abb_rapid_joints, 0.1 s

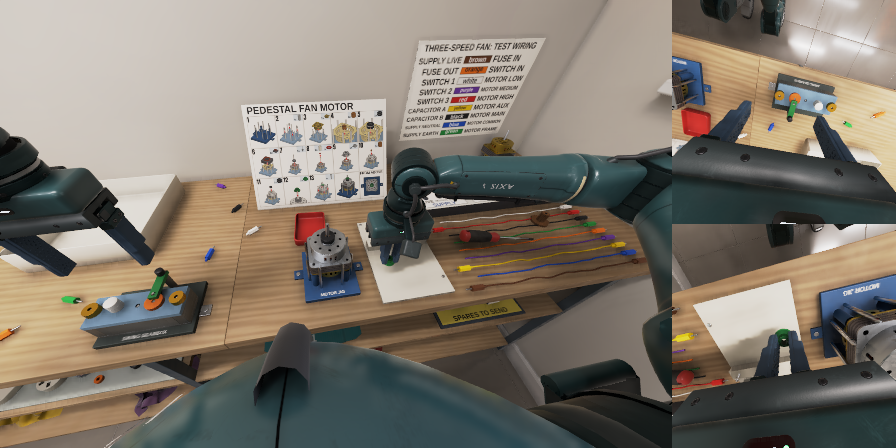R joints 87 50 -93 121 -94 87 -108, 379 -177 80, 1 -1 -100, 0 100 -1, 14. L joints 108 68 -84 127 109 -103 62, 333 260 232, 1 -1 -100, -1 100 -1, 88. Torso joints 384. Base. Head -10 45. Camera 109 -14 474, 70 -12 -71, -17 -99 0
T_ROB_R: MoveAbsJ [87.5,49.9,-93.2,121.4,-94.5,86.7,-108.3], vmax, fine, tool0;
T_ROB_R: g_MoveTo 14.4;
T_ROB_L: MoveAbsJ [108.3,67.8,-84.4,126.8,109.4,-103.0,62.1], vmax, fine, tool0;
T_ROB_L: g_MoveTo 87.6;
Set_torso [383.6];
Set_base [0.0,0.0,0.0];
Set_head [-9.5,45.0];

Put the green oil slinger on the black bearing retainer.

T_ROB_R: MoveAbsJ [91.3,43.3,-89.6,118.0,-88.9,90.9,-105.2], vmax, fine, tool0;
T_ROB_R: g_MoveTo 0.0;
T_ROB_L: MoveAbsJ [108.2,67.9,-84.4,126.9,109.3,-103.0,62.1], vmax, fine, tool0;
Set_base [-0.1,-0.1,0.0];
Set_head [-9.4,45.0];
